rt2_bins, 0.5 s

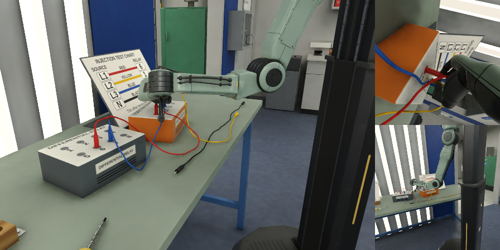R 551 -135 125, -52 -75 -41, 82 -57 0, 0, tips 22 46 127, 25 69 130, 8 54 75, -13 52 67. Base. Camera 584 905 400, -11 -93 -34, -99 12 0

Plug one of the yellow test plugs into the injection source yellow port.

0 133 135 125 141 119 129 255 128 128 128 128 128 128 128 128 128 128 128 128 128 128 128
